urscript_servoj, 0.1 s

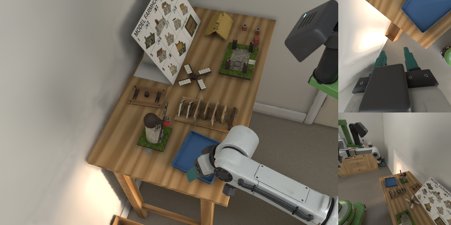R joints -119 74 91 108 -63 -69 35, 602 428 1051, 37 26 -89, -35 -85 -39, 50. Torso joints 557. Camera 346 726 1983, 42 -36 -83, -74 -67 -8
servoj([-2.0741, 1.2899, 1.5966, 1.8771, -1.0992, -1.2025, 0.6137])
rq_move(119)
set_torso([0.557])

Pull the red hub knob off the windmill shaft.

servoj([-2.0424, 1.1608, 1.6046, 1.8919, -0.9496, -1.1730, 0.3803])
